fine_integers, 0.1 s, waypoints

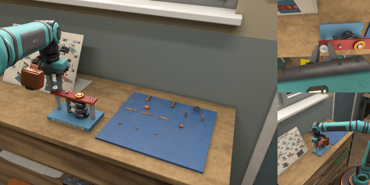R 591 64 127, 0 0 -100, -11 -99 0, 27. Base. Camera -205 -328 619, 85 6 -52, 9 -100 3
59111,6397,12721,-31355,1772,29,2679,0,0,0

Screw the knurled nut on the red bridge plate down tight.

59028,6361,12902,-30388,7949,42,1387,60,8,0
